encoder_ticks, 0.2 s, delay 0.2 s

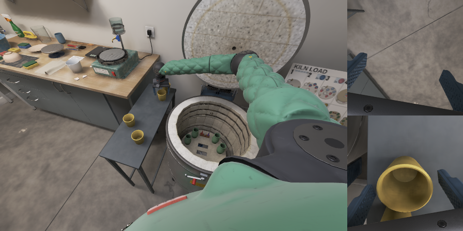R joints 74 46 -95 80 -99 72 -119, 867 -360 573, 0 0 -100, 43 90 0, 94. L joints 150 87 -129 103 97 -109 16, 592 693 1052, 0 0 -100, 0 100 0, 110. Torso joints 803. Base. Head -30 50. Camera 129 -35 1267, 55 -32 -77, -50 -87 1
2885,2577,972,2963,922,2862,696,94,3751,3041,578,3216,3151,808,2226,110,803,0,0,2048,1706,2617

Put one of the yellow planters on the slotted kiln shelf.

2885,2577,972,2964,922,2862,697,83,3751,3041,578,3216,3150,808,2226,110,803,0,0,2048,1707,2617
